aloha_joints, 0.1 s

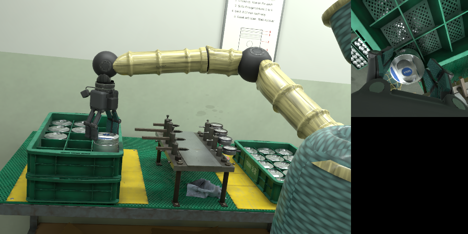R joints 120 24 61 77 120 82 41, 867 -101 992, 0 -1 -100, 4 -100 0, 83. Torso joints 497. Camera -37 742 1368, 57 -79 -23, -79 -60 11
[2.095, 0.426, 1.059, 1.353, 2.095, 1.436, 0.722, 0.74, 0.497]

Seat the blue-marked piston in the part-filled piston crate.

[2.087, 0.427, 1.055, 1.360, 2.091, 1.426, 0.726, 0.66, 0.497]
